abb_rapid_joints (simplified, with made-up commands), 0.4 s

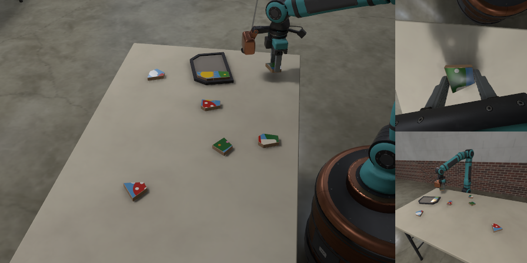R joints 12 -8 122 0 66 -41, 533 -101 830, 0 0 -100, -48 88 0, 49. Camera 210 1462 1777, 30 -72 -63, -93 -37 -1
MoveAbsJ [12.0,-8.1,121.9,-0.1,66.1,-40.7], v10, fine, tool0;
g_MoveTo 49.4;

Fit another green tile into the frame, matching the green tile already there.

MoveAbsJ [8.5,-2.4,113.1,0.0,69.4,-4.5], v200, fine, tool0;
g_MoveTo 39.6;
